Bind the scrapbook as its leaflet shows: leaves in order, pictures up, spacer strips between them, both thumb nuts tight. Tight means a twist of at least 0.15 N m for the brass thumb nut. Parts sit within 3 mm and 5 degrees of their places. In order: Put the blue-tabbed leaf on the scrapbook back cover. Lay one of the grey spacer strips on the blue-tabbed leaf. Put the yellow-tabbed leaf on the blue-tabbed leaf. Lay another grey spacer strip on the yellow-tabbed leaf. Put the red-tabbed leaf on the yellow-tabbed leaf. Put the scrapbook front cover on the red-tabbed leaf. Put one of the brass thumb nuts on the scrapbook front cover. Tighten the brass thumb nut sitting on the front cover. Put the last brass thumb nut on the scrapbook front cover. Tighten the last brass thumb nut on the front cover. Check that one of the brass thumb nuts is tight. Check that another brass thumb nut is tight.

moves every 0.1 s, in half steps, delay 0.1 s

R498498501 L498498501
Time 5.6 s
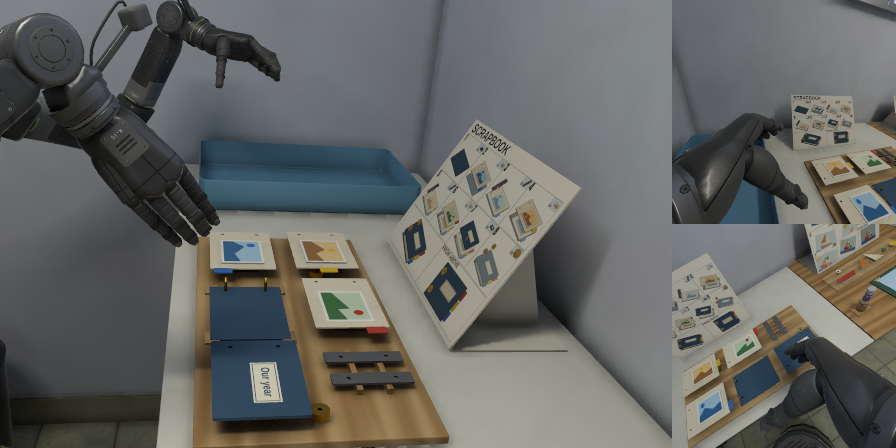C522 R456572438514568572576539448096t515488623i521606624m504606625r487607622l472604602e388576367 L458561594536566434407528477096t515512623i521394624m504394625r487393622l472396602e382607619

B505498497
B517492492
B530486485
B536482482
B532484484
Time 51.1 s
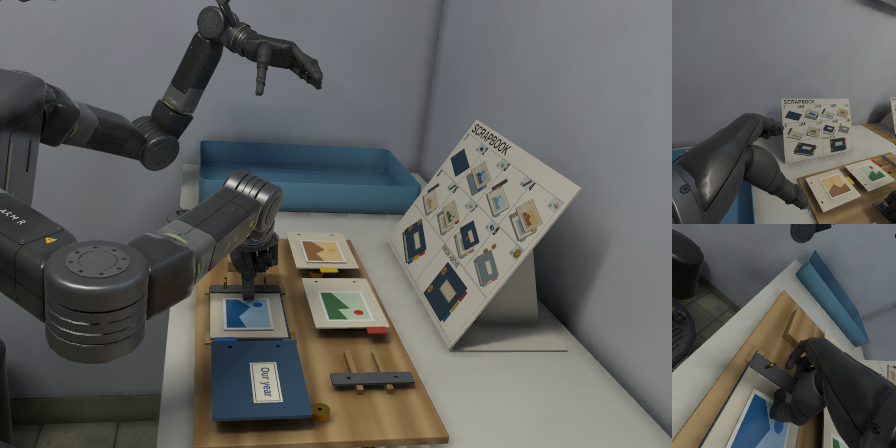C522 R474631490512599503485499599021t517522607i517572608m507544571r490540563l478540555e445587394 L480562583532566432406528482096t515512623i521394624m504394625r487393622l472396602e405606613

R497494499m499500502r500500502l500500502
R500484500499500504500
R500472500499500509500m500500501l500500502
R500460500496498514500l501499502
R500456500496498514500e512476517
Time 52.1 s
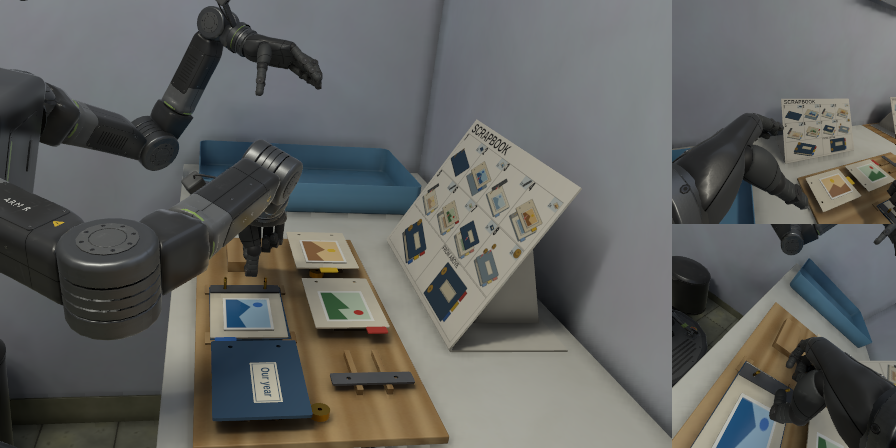C522 R474621490500600500484500599021t516522606i517572607m506544574r491540566l479539559e448582397 L480562583532566432406528482096t515512623i521394624m504394625r487393622l472396602e404606613

hold
hold
hold
R500500500
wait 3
Rt500499501i500502501
Rt501491509i500511504m499503509r499500503l500500501
Rt501474515i500534507m498523533r498508526l500499514
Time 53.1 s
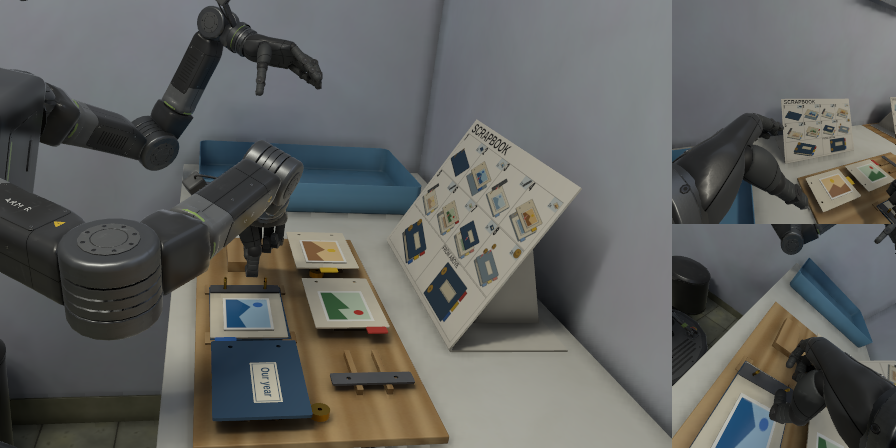C522 R474621490500600500484500599026t517520609i516576609m506544576r490540566l479539560e448582397 L480562583532565432406528482096t515512623i521394624m504394625r487393622l472396602e404606613

Rt500457508i502542503m497561539r496540547l497516538
Rt496454493i505539496m499574524r494580537l493557541
Rt497467486i505523493m500564500r499576514l490583511
Ri503513494l492568485
Rt501495495r503516494l499529483
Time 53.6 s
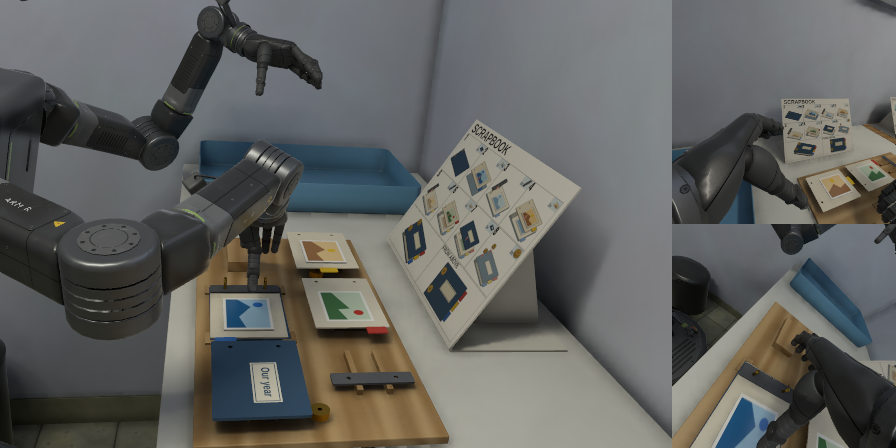C522 R474621490500600500484500599096t514465608i521627608m504627610r487621610l469616593e448582397 L480562583532566432406528482096t515512623i521394624m504394625r487393622l472396602e404606613

Rt501499498r501510494l501507493
R501496502501504502500t500506505i500496504m500495505r500499502l503495505
R505494509501514502500t500512509i500490509m500489509r500497503
R514490523500528500500t500507506i500500501m500500499r500497503l500499500
R523486536499542498500t500503502i500498501m500500499r500496504l499500500
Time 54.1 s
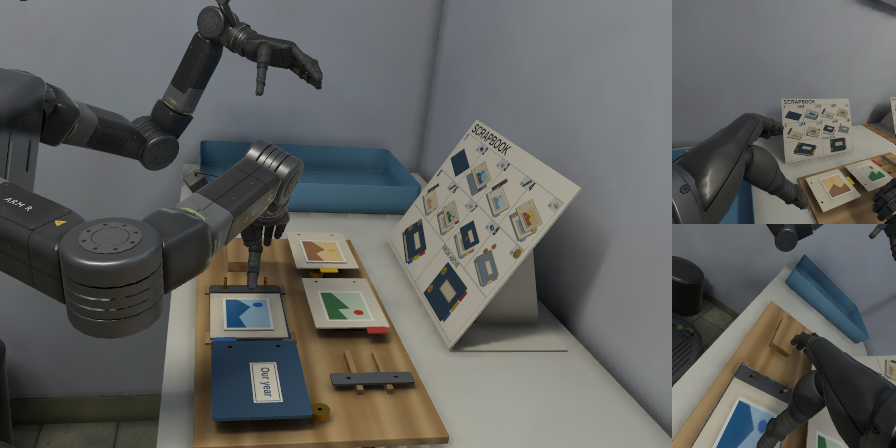C522 R476620493500600501494499600096t515473614i521623613m504623614r488624610l472616593e449581398 L480562583532566432406528482096t515512623i521394624m504394625r487393622l472396602e404606613

R531484546500554500500t500498499i500495503m500496503r500497503l500499501
R536484555502564499500t500499500i500494505m500497504r500495504
R539486556502568499500t500502501m500496504e522468545
R538488559502568499500t500503502i500497502m500496503
R539490556501568497500t500503502i500498501m500498501
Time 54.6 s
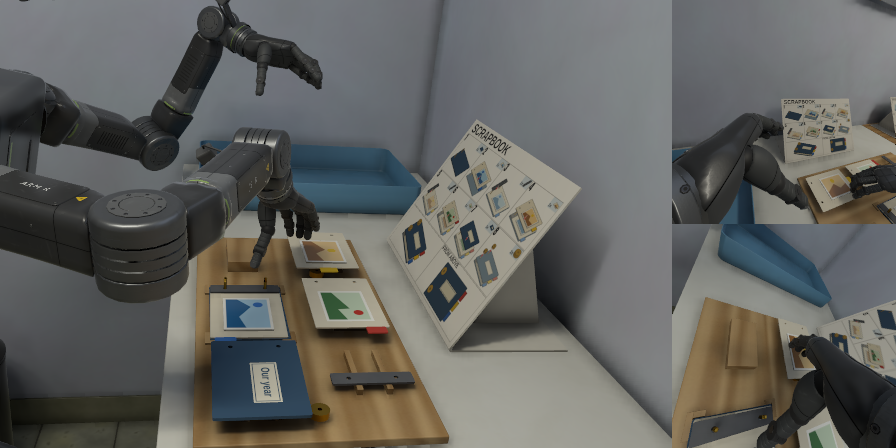C522 R485617506500600501547499588096t515474615i521619616m504620617r488619614l472615594e454574409 L480562583532566432406528482096t515512623i521394624m504394625r487393622l472396602e405607613

R539492558501568497500t500502501i500496502m500499500
R539496558502568499500i500499500m500499501
R539500556502568499500t500501500i500499500m500499500
R538502554500566500500t500505502i500498501m500498501e513484604
R536504553499564498500t500500501i500501499m500500501
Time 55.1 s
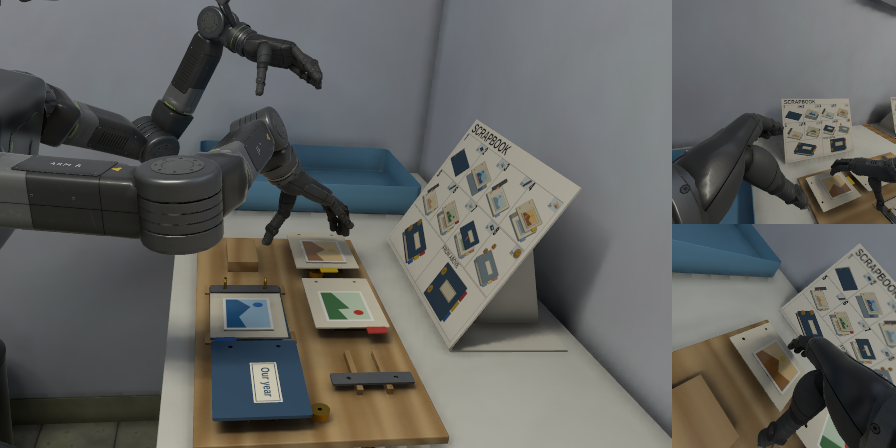C522 R496617522501600501589499546096t515477616i521616617m504618618r488619615l472615594e459570431 L480562583532566432406528482096t515512623i521394624m504394625r487393622l472396602e405606613

R530502544499554498500t500499500i500502500m500500501
R521504531499540498500i500502499
R512502517502524499500
R505500507502512499500
hold
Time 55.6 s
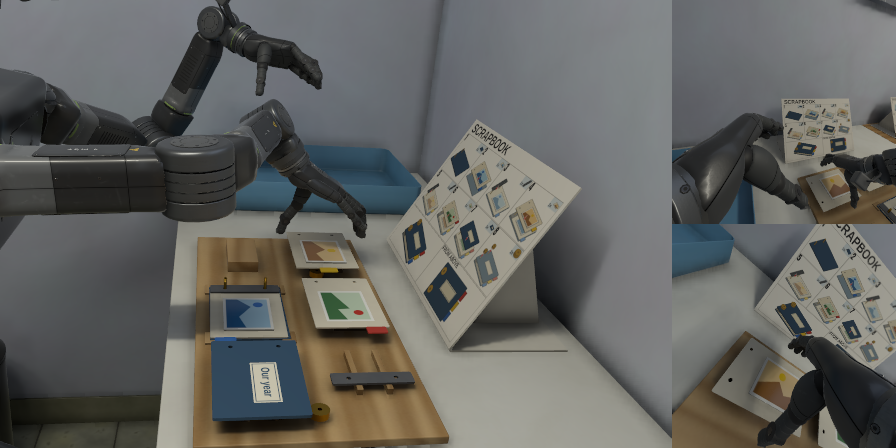C522 R502618529502600501599498516096t515476616i521617617m504618618r488619615l472615594e460570446 L480562583532566432406528482096t515512623i521394624m504394625r487393622l472396602e405606613

hold
hold
R497510499
R497524499
R498538501500502500500
R500544500500504500500
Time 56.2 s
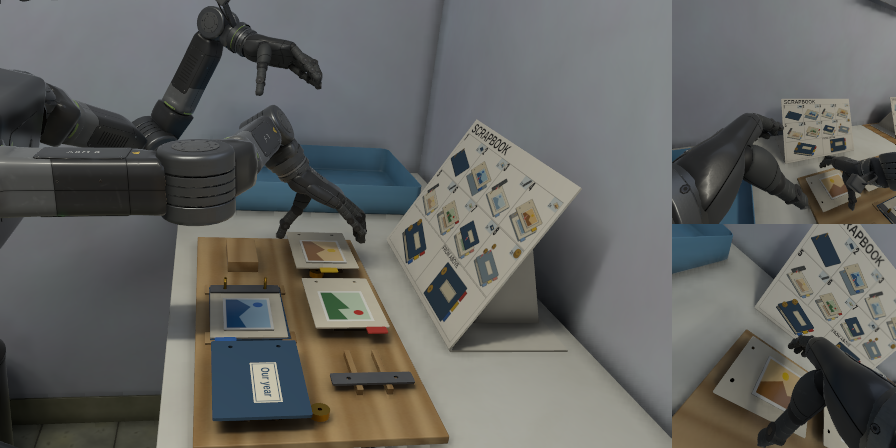C522 R502622530502600501599498515096t515476616i521617617m504618618r488619615l472615594e460572447 L480562583532565432406528482096t515512623i521394624m504394625r487393622l472396602e405606613

R500538500
R499526498
R497510499
Re499494504
hold
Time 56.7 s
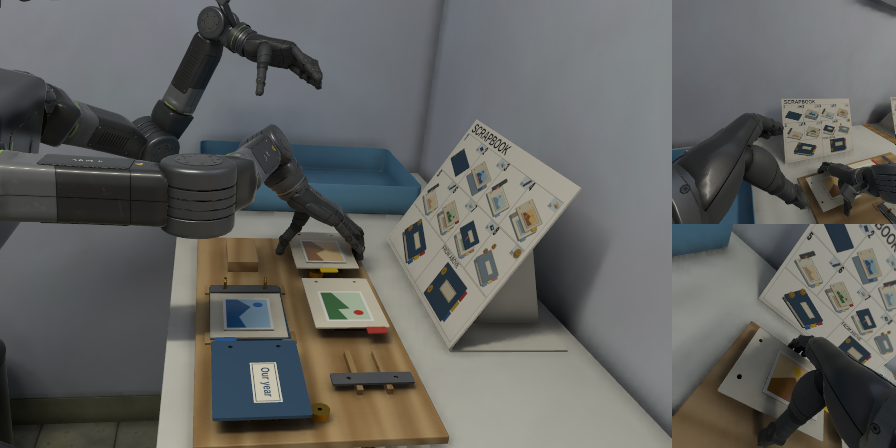C522 R502628530502600501599498514096t515476616i521617617m504618618r488619615l472615594e460576448 L480562583532565432406528482096t515512623i521394624m504394625r487393622l472396602e405606613

Rt500501501i500499501m500496502r500497502l500497502
Rt500505503i500497503m500494504r500495503l500495504
Ri500496503r500495503
Ri500494503m500495503r500495503l500495504
Rt500502501i500493504m500494503r500495503l500495504
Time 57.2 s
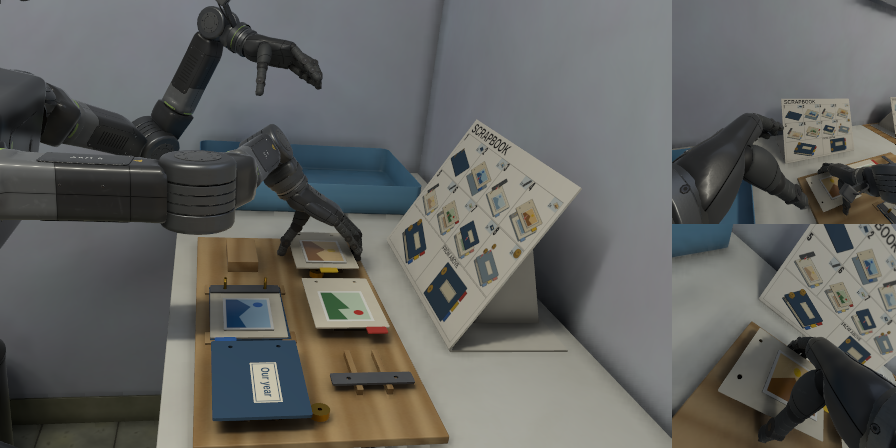C522 R502628530502600501599498514096t515481619i521613620m504612622r488613618l472610598e460575448 L480562583532565432406528482096t515512623i521394624m504394625r487393622l472396602e404606613

Rm500494503r500495503l500495503
Rt500501501i500495503m500495502r500495503l500495503
Rt500505503i500498501m500495501r500495502l500496503
Rt500501500m500495500r500495501l500498501
Rm500495500r499500500
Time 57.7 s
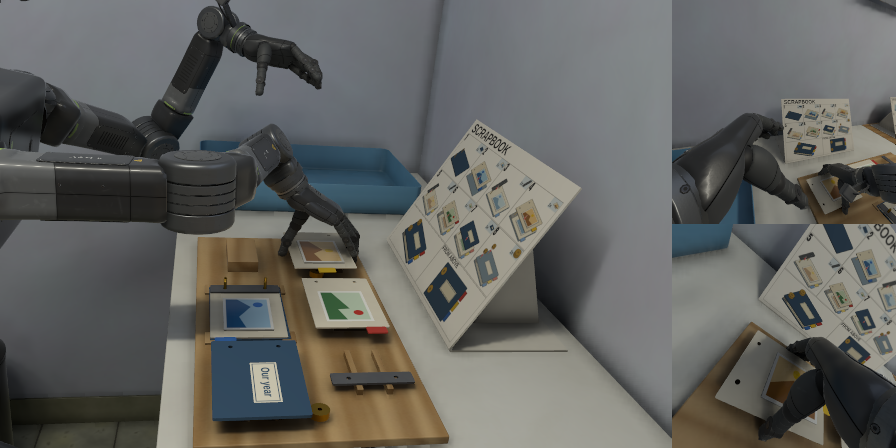C522 R502628530502600501599498514096t515481620i521610623m504603625r488606622l472603603e460575448 L480562583532565432406528482096t515512623i521394624m504394625r487393622l472396602e404606613

Rm500495500l500497502
Rt500501500i500499500m500495500r500501500l500495503
Rt500502501i500498501m499500500l500499500
Rt500507502i500495501m499500500r500499500
Rt500513504i500492503m500498501l500503499
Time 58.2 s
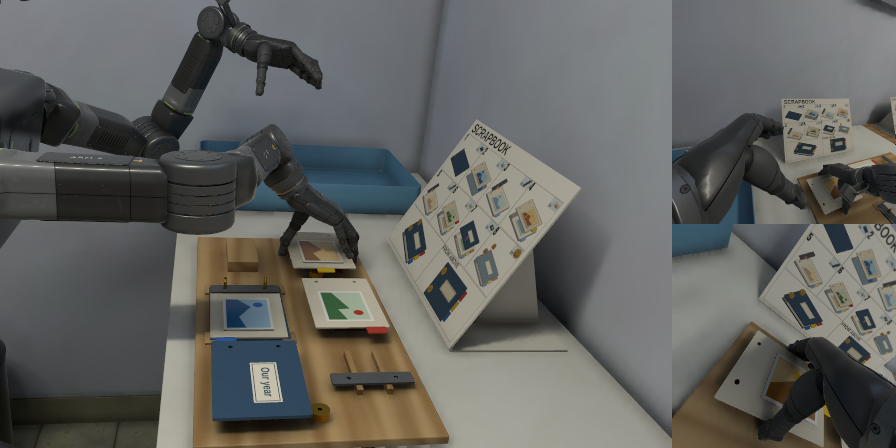C522 R502628530502600501599498514096t516482620i521609623m504601625r488607622l473596606e460575448 L480562583532565432406528482096t515512623i521394624m504394625r487393622l472396602e404606613

Rt499514504i500491503m500495501r500498501
Rr500497501l499502499
Ri500490503
Rr500498500
Rm501495500
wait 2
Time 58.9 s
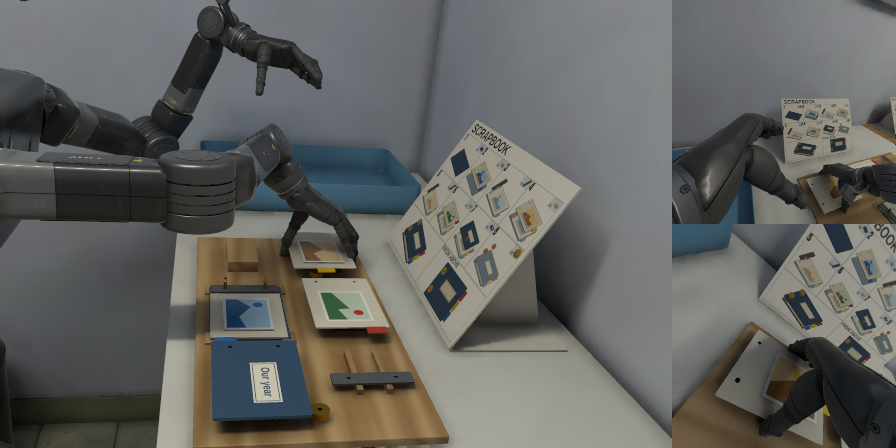C522 R502628530502600501599498514096t516486621i521609623m504601625r487607621l472599605e460575448 L480562583532565432406528482096t515512623i521394624m504394625r487393622l472396602e404606613

Rt499508501i500493502m500497500r500497501
R499498498t498506501
R499496498t498504500i500494502m500497500
R499492498t498502500
R499490498i500495502r500498501
R497490497t498502501i500496502
hold
R499496498t499502501r500499500
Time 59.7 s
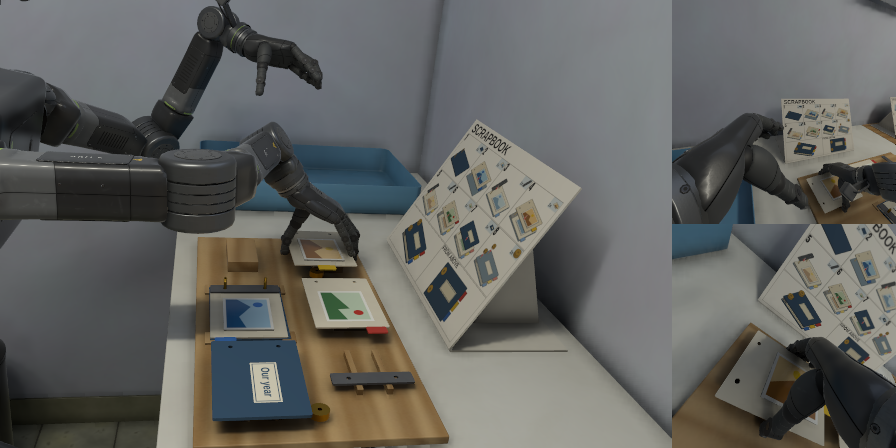C522 R502627530502600501599498514096t515483620i521609623m504600625r487606622l472599605e460574448 L480562583532565432406528482096t515512623i521394624m504394625r487393622l472396602e404606613

Rm500498501r501500500
hold
hold
R497484497t500503501m500498500r499500500
R496468495497500499500t501503501
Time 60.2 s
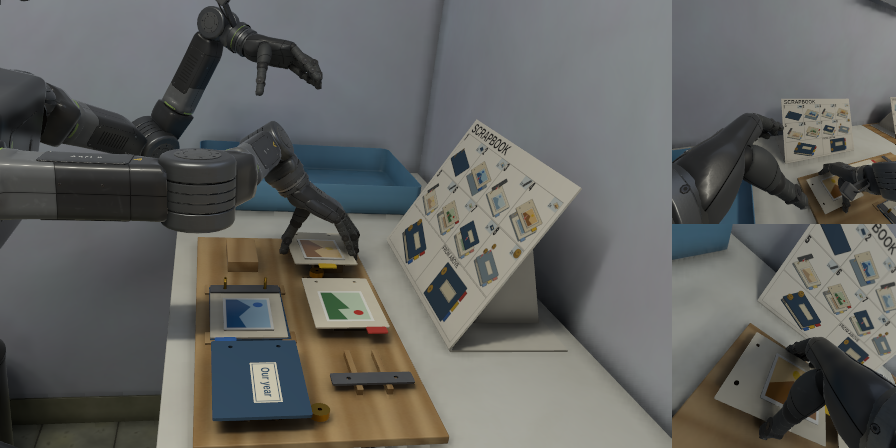C522 R502626530502600501599498514096t515482620i521609623m504601626r488606622l472599605e460574448 L480562583532565432406528482096t515512623i521394624m504394625r487393622l472396602e404606613

R491452480
R482448462497500499500m500499500
R475464435
R468484416496498499500e500486422
R463496407e496488417
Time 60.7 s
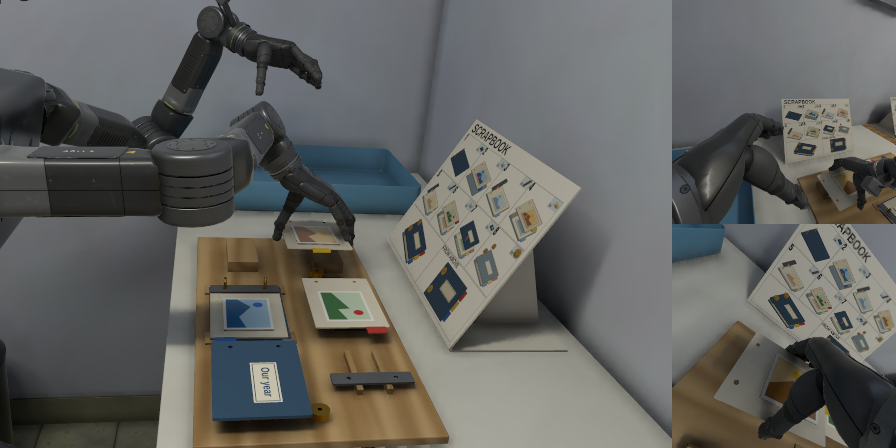C522 R497617518503600498599497514096t516482620i521609623m504601626r487606622l472599605e460569436 L480562583532565432406528482096t515512623i521394624m504394625r487393622l472396602e405606613

R463496407
R461498408496500501500
R461498408
R463498407496500499500
R463498407496498499500e471496417
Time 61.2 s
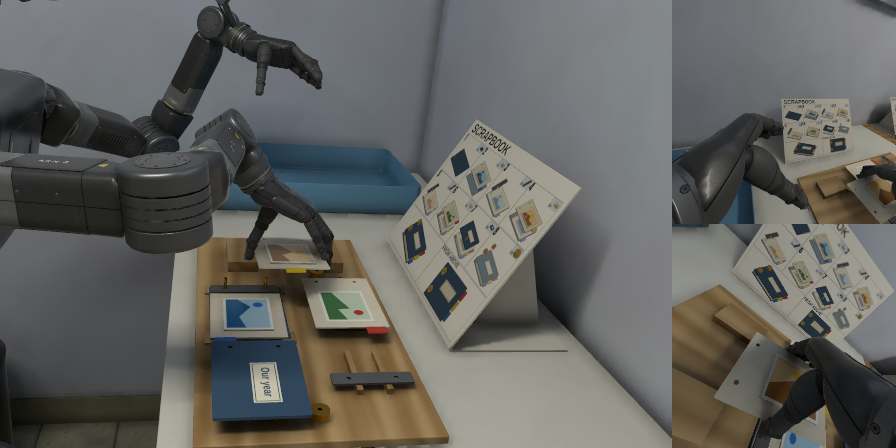C522 R488617495504600496599497515096t516482620i521609623m504601626r487606622l472599605e455568413 L480562583532565432406528482096t515512623i521394624m504394625r487393622l472396602e405606613

R463498407e465494417
R464500409496500501500e461496418
R466502414496500501500
R469502424
R477508447
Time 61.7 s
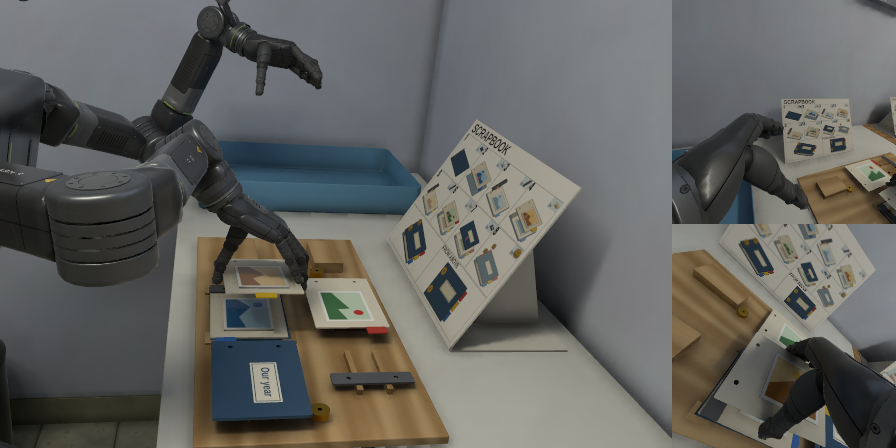C522 R478618473504600493599497516096t516482620i521609623m504601626r487606622l472599605e445568393 L480562583532565432406528482096t515512623i521394624m504394625r487393622l472396602e404606613

R486512467497500499500
R493510486
R497502497498500501500
hold
hold
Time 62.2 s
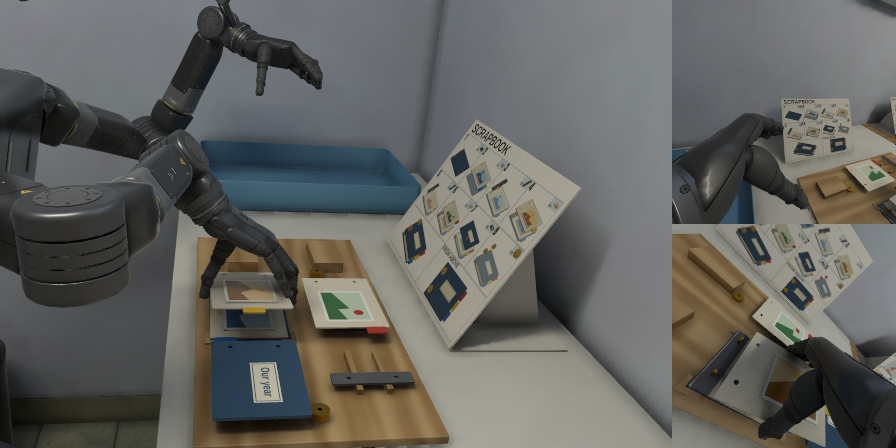C522 R477620468504600492599498516096t516482620i521609623m504601626r487606622l472599605e442570389 L480562583532566432406528482096t515512623i521394624m504394625r487393622l472396602e404606613

hold
hold
Rt499503501
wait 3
R498502505502500499500
R496506514502502499500
R495508523502502499500
R496508525503504497500
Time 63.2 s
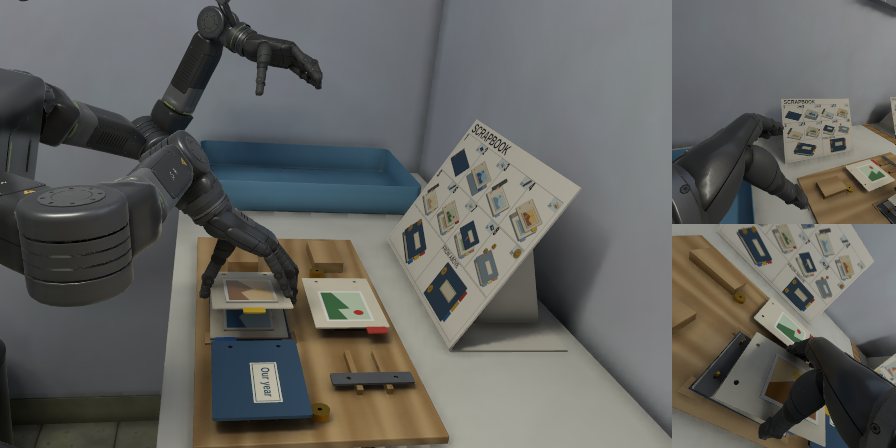C522 R476621470504600493599497515096t515482620i521609623m504601626r487606622l472599605e444570391 L480562583532566432406528482096t515512623i521394624m504394625r487393622l472396602e404606613

R497510522
R496510514
R498508507
R498504501
R497504499
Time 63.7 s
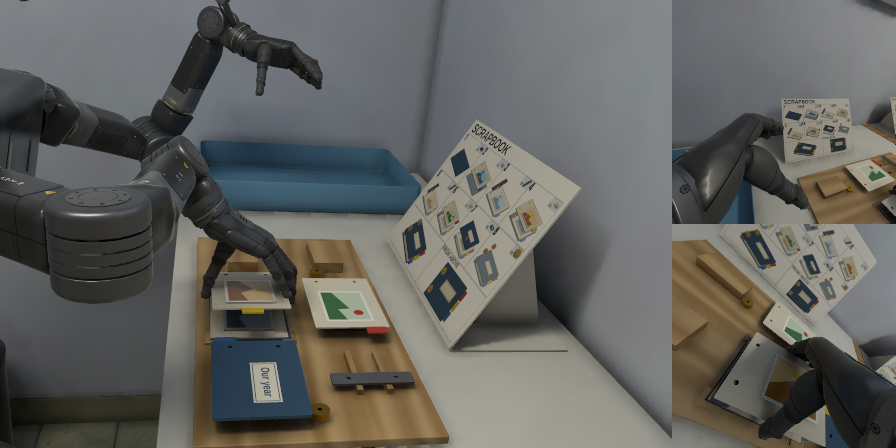C522 R476623475505600494599496514096t515482620i521609623m504601626r487606622l472599605e447572395 L480562583532566432406528482096t515512623i521394624m504394625r487393622l472396602e404606613

R497506499
R499508498
R499508498
R499506498
R497508499
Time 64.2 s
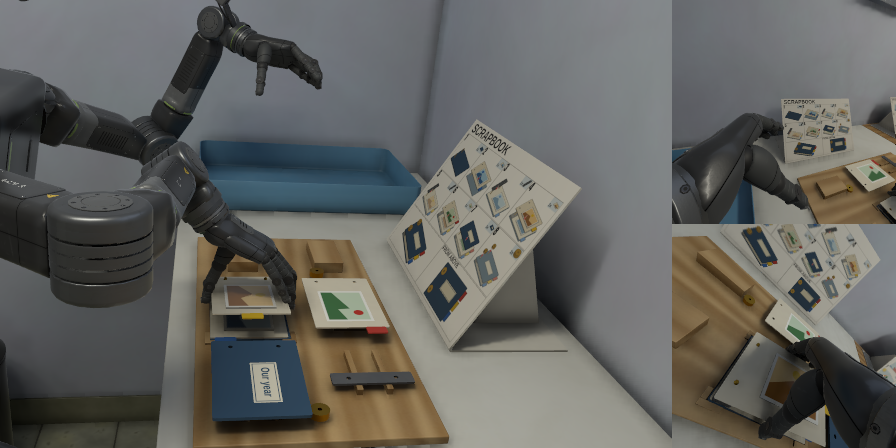C522 R476626475505600494599496514096t515482620i521609623m504601626r487606622l472599605e447573395 L480562583532566432406528482096t515512623i521394624m504394625r487393622l472396602e404606613

R497508499
R497506499e501498502
hold
hold
hold
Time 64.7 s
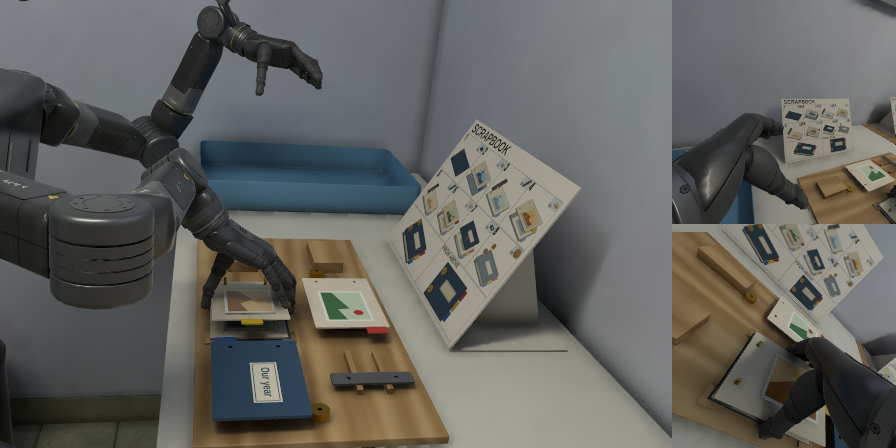C522 R476627475505600494599496514096t515482620i521609623m504601626r487606622l472599605e447573395 L480562583532566432406528482096t515512623i521394624m504394625r487393622l472396602e404606613

Rt500502500i499498501
Rt500501500i500501500m500499500
Rt500499499m500501500r500501500l500501499
Rt500498499i500502499m500502500r500502499l500502499
Rt500497499i500502499m500503500r500503498l500503498
R499500498t500497498i500503498m500503500r500504498l500504498
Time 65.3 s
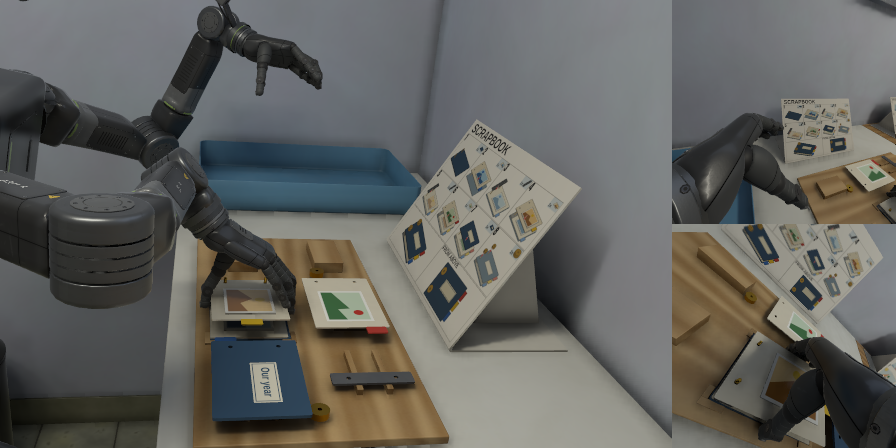C522 R476627475505600494599496514096t515480619i521610622m504602626r487608621l472600604e447573395 L480562583532566432406528482096t515512623i521394624m504394625r487393622l472396602e404606613

Rt500494496i500509494m500513494r500508495l500510493
Rt500494497i500507495r500508495l500510493
Rt499498498m500511493r500507495l500509493
Rt500501500i500501499m500505497
R497492499503500501500
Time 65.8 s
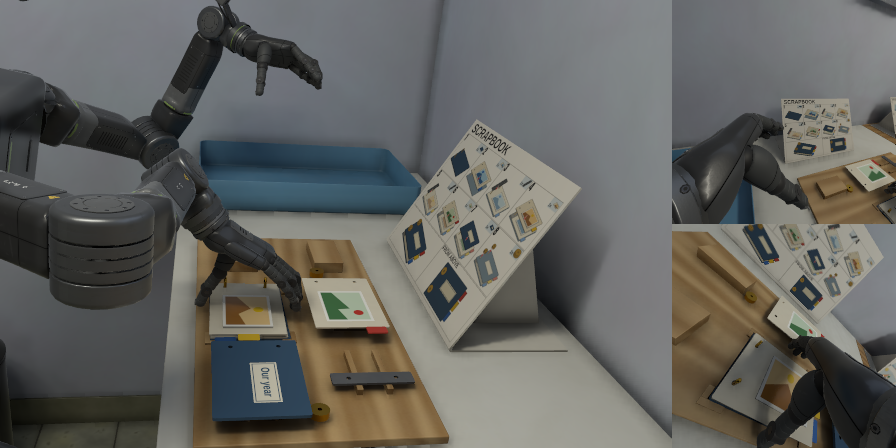C522 R476628475505600494599496514096t515474616i521618617m504616619r487618615l472612596e447573395 L480562583532566432406528482096t515512623i521394624m504394625r487393622l472396602e404606613

R497482499
R499470498505498502500
R499460498506498506500
R499456498508498506500
R499462498506498504500
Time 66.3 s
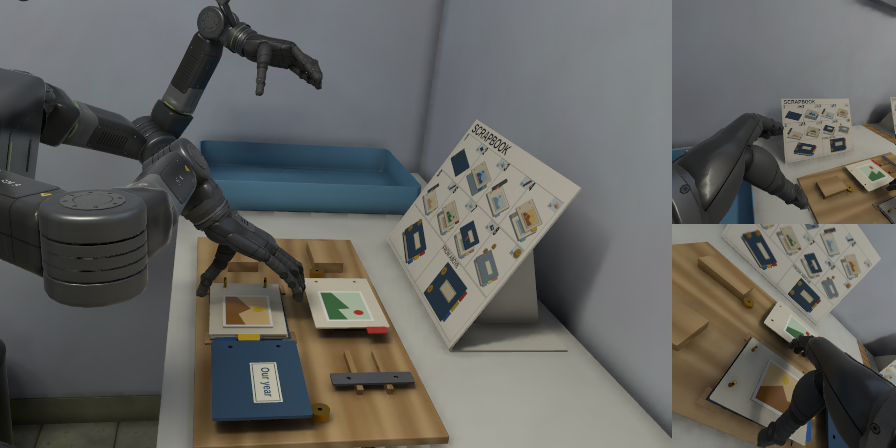C522 R476621475502600498599498515096t515476616i521618617m504618618r487619614l472614595e445571392 L480562583532565432406528482096t515512623i521394624m504394625r487393622l472396602e404606613

R499476498503498503500
R499488498
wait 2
Ri500499500
Rt500501501i499498502m500493501r501498501
Rt501504503i497494504m500467500r500477505l500494504
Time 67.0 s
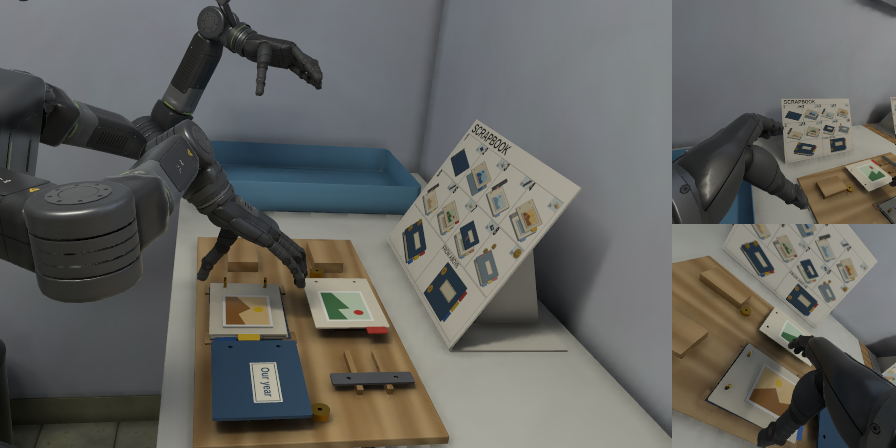C522 R476617475500600500599500516096t515476616i521618617m504618618r487619614l472614595e444570391 L480562583532566432406528482096t515512623i521394624m504394625r487393622l472396602e404606613

Rt501508506i495491506m501437480r501439492l503463512
Rt501510506i495490505m502438459r502428464l506433495
Rt501508504i497493503r502451452l507436464
Rt499505502m501488476r501482462l504465457
Rm501497491r501497484l502492470
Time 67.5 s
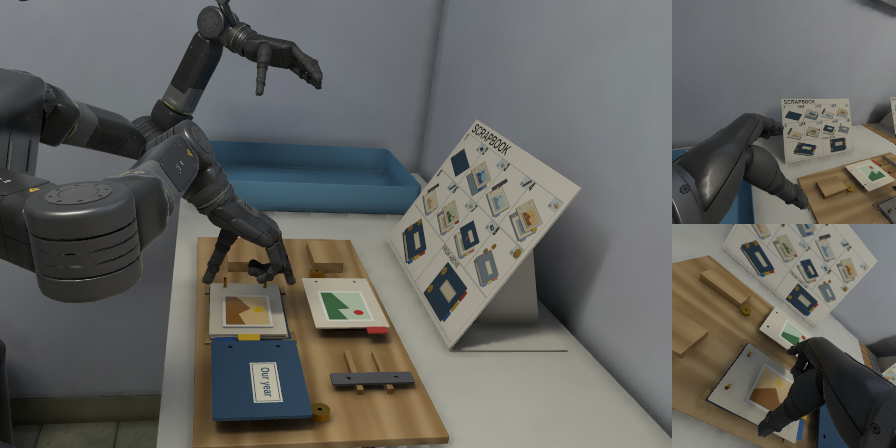C522 R476617475500600500599500516075t517486623i515606623m506545581r489541577l478540579e444570391 L480562583532566432406528482096t515512623i521394624m504394625r487393622l472396602e404606613

Rm500499495r501499495
Rr501500498
Rr500500498
Rl500500499
hold
Rt500501500i500495501
R506498492500494500500t500506502i500487502
